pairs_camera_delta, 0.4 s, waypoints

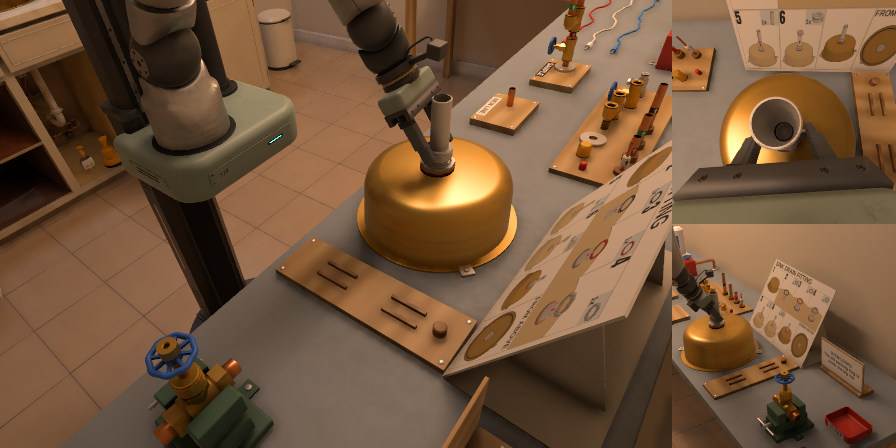R 171 -133 769, 52 79 32, -56 60 -58, 59. Camera 584, -10 -74 -67

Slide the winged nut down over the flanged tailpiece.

rotation rx=+0.0 ry=-0.4 rz=-0.3 grip=+15
